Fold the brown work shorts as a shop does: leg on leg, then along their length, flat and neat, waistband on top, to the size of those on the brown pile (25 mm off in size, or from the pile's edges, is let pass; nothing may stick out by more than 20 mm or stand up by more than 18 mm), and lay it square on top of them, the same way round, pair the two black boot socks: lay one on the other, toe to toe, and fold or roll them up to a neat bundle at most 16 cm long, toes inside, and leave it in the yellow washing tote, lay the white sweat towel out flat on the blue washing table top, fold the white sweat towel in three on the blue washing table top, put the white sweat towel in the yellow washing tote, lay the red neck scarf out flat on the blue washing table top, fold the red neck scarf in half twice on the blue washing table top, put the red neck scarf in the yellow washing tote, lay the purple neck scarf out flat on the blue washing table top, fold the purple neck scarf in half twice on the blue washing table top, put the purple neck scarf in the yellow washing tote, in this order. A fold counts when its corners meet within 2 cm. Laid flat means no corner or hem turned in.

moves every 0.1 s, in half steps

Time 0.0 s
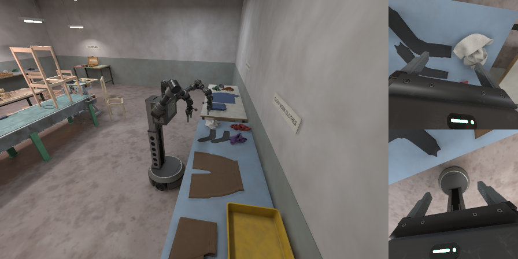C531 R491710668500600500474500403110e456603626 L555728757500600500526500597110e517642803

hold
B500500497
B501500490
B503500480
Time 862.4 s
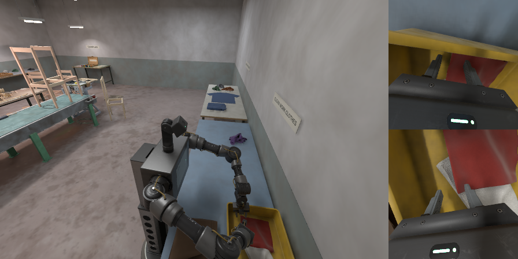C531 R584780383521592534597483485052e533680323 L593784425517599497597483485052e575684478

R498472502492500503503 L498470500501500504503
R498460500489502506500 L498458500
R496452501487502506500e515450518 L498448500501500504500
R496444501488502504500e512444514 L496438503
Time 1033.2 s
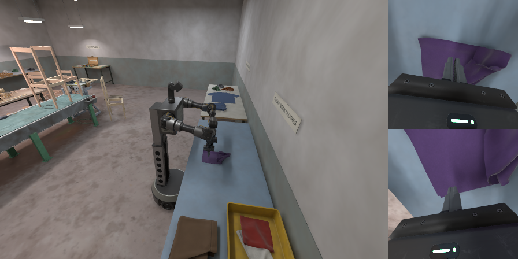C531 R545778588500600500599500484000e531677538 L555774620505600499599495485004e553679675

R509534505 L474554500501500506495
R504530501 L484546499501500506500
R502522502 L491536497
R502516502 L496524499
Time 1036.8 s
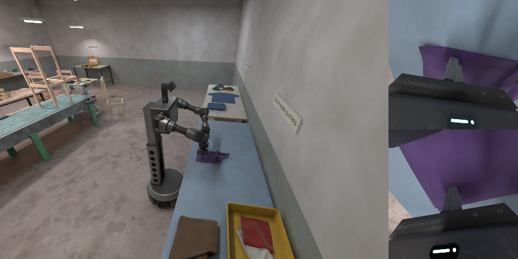C531 R525792592500600500599500484000e513687543 L530792623501600500599499485000e533692675

B441500500
B443500500
L502506500500500502500 B450500500
B461500500
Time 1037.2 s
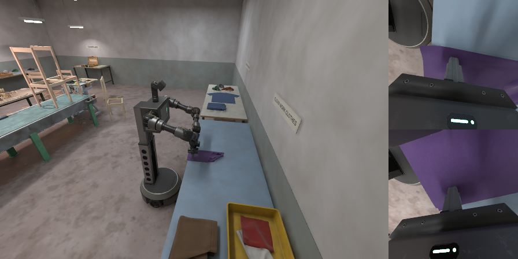C531 R501792595500600500599500484000e489687547 L506792627501600500599499484000e509693679

B475500500
B488500500
hold
hold
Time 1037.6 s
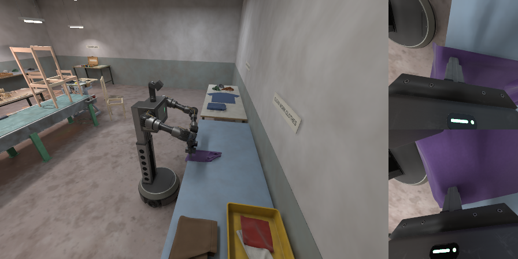C531 R497792596500600500599500484000e483687548 L502792627500600500599500484000e502693680

hold
hold
R500500500 L500500500
hold
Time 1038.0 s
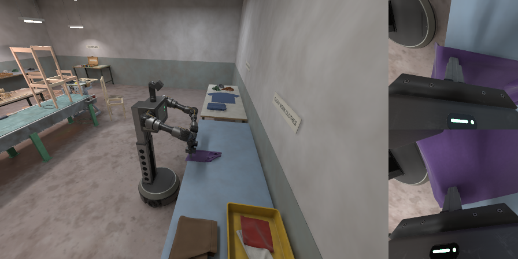C531 R497792596500600500599500484000e483687548 L502792627500600500599500484000e503693680

hold
hold
hold
hold
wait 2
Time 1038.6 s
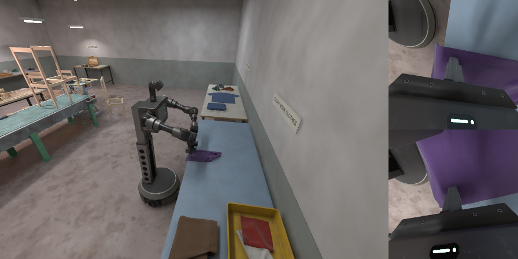C531 R497792596500600500599500484000e483687548 L502792627500600500599500485000e503692680

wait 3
R500498500 L500498500
R500494500 L500494500
R502486500500500498500 L502486500500500498500
R502478500500500498510 L502478500500500498510
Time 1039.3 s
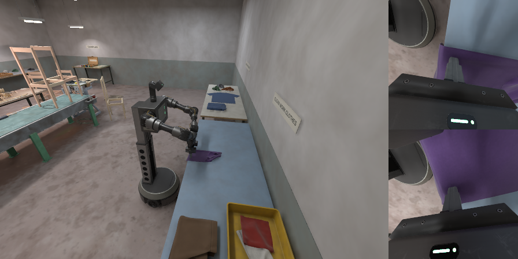C531 R497790596501600500599499484000e483686548 L502790627501600500599499485000e503692680

R502470500499500496507 L502470500499500496507
R502466498499500494509 L502464500499500494509
R504460497498500488500 L504458499498502490500
R504456499497500484509 L504456499497502484505
